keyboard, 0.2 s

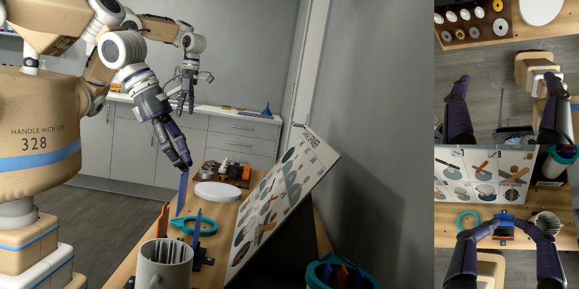R -41 158 651, 58 81 -8, -13 0 -99, 22, tips 0 -18 146, 0 21 146. L -96 122 1240, 0 100 0, -20 0 -98, 126, tips 0 75 146, 0 -74 147. Base. Camera 1175, 2 18 98, 99 -13 0

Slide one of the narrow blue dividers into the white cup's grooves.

R> a8 r11 s41 x15 L> w1
